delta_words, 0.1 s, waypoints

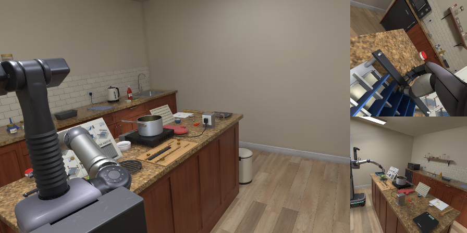R -685 574 1051, 4 100 8, -80 -2 59, 13, tips 12 25 105, 19 51 105, 5 51 105, -8 36 47. Base. Camera 657, -2 26 97, 100 8 0

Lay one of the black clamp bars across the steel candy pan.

R down 4 tipaway 0 close 11t502518494i499492498m500490495r500500500 B500500500
